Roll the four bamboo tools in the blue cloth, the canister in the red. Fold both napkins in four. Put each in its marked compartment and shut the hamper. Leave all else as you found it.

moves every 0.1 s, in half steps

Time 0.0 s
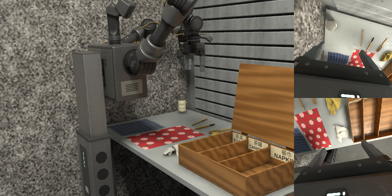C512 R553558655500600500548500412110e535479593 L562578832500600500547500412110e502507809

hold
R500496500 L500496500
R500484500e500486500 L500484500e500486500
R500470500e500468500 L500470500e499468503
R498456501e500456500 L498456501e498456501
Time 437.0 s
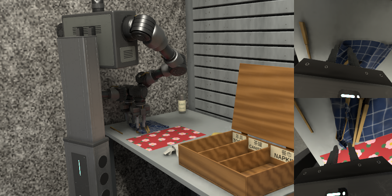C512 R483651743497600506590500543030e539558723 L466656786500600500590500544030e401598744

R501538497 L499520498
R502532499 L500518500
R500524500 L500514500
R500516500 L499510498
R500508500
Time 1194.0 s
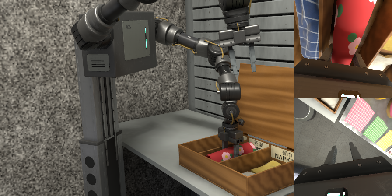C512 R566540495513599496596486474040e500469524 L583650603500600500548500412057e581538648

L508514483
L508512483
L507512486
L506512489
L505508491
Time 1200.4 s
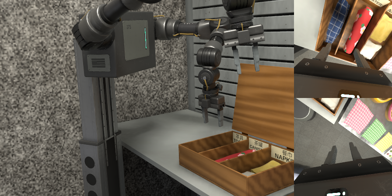C512 R571540499514599497596486477040e504469526 L566612608508599507563500422072e585512650

L502500505 B500500547
R505498506 L502500505 B500500556
R502498505 B500500564
B500500570
L499500503 B500500575
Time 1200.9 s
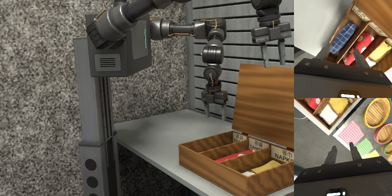C512 R603540528514599500599486499040e531469539 L573612632506599508578500437072e583512677

R499498503 B500500577
B500500578
B500500578
B500500575
B500500570
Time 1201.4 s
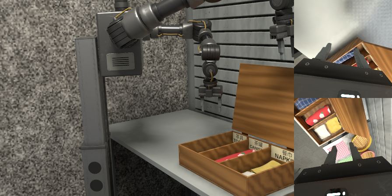C512 R632540575513599504595486527040e560469565 L574612667504599509593500463072e570512712

B500500564
R498500496 B500500556
B500500547
B500500537
R500500496 L500498496 B500500526
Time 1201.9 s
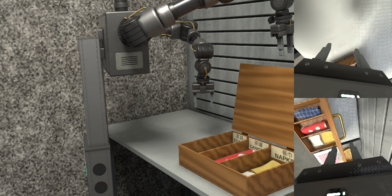C512 R644540611512599506588486546040e576470587 L569612690502599510598500482072e556512733

R499500494 B500500514
R499500492 L500500496
L500500496
hold
hold
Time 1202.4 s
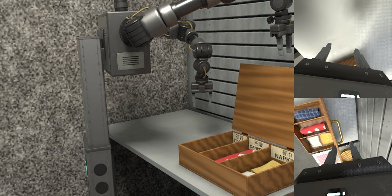C512 R645540615512599506587486548040e577469589 L568612691502599510599500484072e554512735

hold
hold
hold
hold
hold
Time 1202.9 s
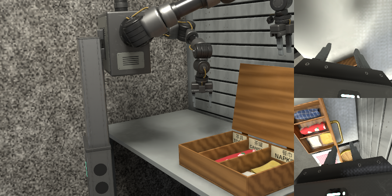C512 R645540615512599506587486548040e577469589 L568612692502599510599500484072e554512735

R499506503499500503479
R497512508
R497520512497500503500
R497524512496500506500
R497526512495500509500
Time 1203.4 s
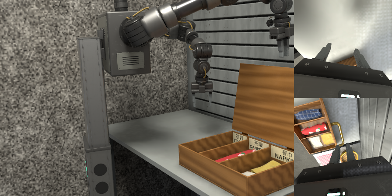C512 R645544617509599505587490548019e578472593 L568612692502599510599500484072e554512735

R496526515495500509500
R494528516496500506500
R496526515496500506500
R496524511496500506500
R496520511496500506500
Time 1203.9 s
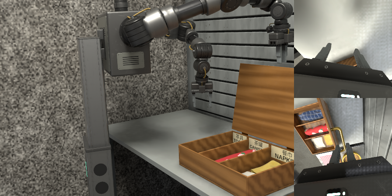C512 R644551620503600501587497548019e580478604 L568612691502599510599500484072e554512735

R497516508
R497510508499500503500
R499504503
hold
hold
